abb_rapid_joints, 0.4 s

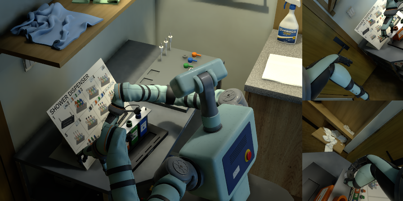R joints 86 22 -41 95 105 -101 30, 473 101 124, 0 0 -100, 15 99 0, 21, tips 13 22 105, 20 57 105, 5 56 105. L joints 130 131 -62 128 156 -120 72, 302 383 315, 0 0 -100, -100 0 0, 81, tips 13 10 103, 18 -89 104, 3 -90 105. Torso joints 159. Base. Camera -396 1083 1329, 44 -65 -61, -84 -55 -2
T_ROB_R: MoveAbsJ [85.5,21.5,-40.5,95.0,105.4,-100.9,30.2], vmax, fine, tool0;
T_ROB_R: g_MoveTo 21.4;
T_ROB_R: Set_thumb [12.9,22.4,104.6];
T_ROB_R: Set_index [19.7,56.6,105.1];
T_ROB_R: Set_middle [5.4,56.2,104.9];
T_ROB_L: MoveAbsJ [129.8,131.5,-61.6,128.0,156.0,-119.9,72.2], vmax, fine, tool0;
T_ROB_L: g_MoveTo 80.6;
T_ROB_L: Set_thumb [12.7,10.3,103.3];
T_ROB_L: Set_index [17.8,-89.0,104.3];
T_ROB_L: Set_middle [3.4,-89.5,105.2];
Set_torso [158.6];
Set_base [0.0,0.0,0.0];

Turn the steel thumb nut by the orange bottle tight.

T_ROB_R: MoveAbsJ [93.5,24.9,-53.0,104.8,90.9,-107.5,86.7], vmax, fine, tool0;
T_ROB_R: g_MoveTo 4.3;
T_ROB_R: Set_thumb [13.8,33.1,102.2];
T_ROB_R: Set_index [19.6,51.4,104.0];
T_ROB_R: Set_middle [5.4,50.2,102.9];
T_ROB_L: MoveAbsJ [129.8,131.6,-61.8,128.0,155.9,-119.8,72.1], vmax, fine, tool0;
